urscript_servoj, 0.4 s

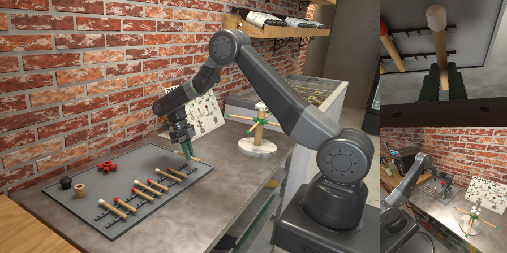R joints 0 63 61 0 80 -1, 597 -70 68, -42 0 -91, 1 -100 0, 11. Torso joints 539. Base. Camera 18 759 577, 54 -76 -35, -81 -59 5
servoj([0.0073, 1.1062, 1.0681, -0.0064, 1.4041, -0.0116])
rq_move(230)
set_torso([0.539])
set_base([0.000, 0.000, 0.0000])

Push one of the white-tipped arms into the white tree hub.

servoj([0.0289, 1.0710, 1.1064, 0.0088, 1.3753, 0.0271])
rq_move(255)
